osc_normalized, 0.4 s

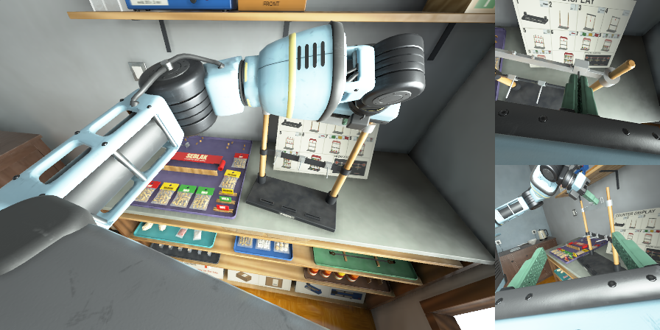R 362 -366 293, 40 90 18, 91 -40 -1, 101. L 585 -66 368, 72 -2 -70, -2 -100 1, 3. Base. Head 21 42. Camera 111 30 585, 69 26 -67, 35 -94 0

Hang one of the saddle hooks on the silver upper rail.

[0.000, 0.000, 0.000, 0.000, 0.000, 0.000, -0.84, 0.019, -0.005, -0.017, 0.000, 0.000, 0.000, 1.00, 0.000, 0.000, 0.000, 0.000, 0.000]
